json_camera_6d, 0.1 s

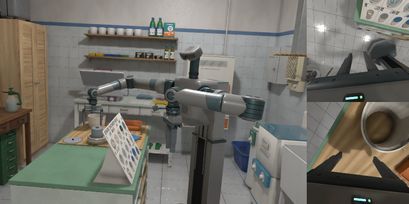R -489 181 2100, -6 98 18, 89 -3 45, 125. L 82 221 1252, -5 98 18, -29 -19 94, 44. Base. Camera 640, 5 -98 -18
{"right": {"position": [-0.489, 0.181, 2.100], "rotation": [-0.448, -0.188, 0.874, 0.892, -0.031, 0.451], "gripper": 0.125}, "left": {"position": [0.082, 0.221, 1.252], "rotation": [-0.957, 0.004, -0.292, -0.287, -0.186, 0.940], "gripper": 0.044}, "base": [0.000, 0.000, 0.000]}

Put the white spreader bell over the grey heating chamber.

{"right": {"position": [-0.487, 0.157, 2.097], "rotation": [-0.509, -0.185, 0.840, 0.859, -0.045, 0.510], "gripper": 0.088}, "left": {"position": [0.082, 0.221, 1.252], "rotation": [-0.957, 0.004, -0.292, -0.287, -0.187, 0.940], "gripper": 0.044}, "base": [0.000, 0.000, 0.000]}
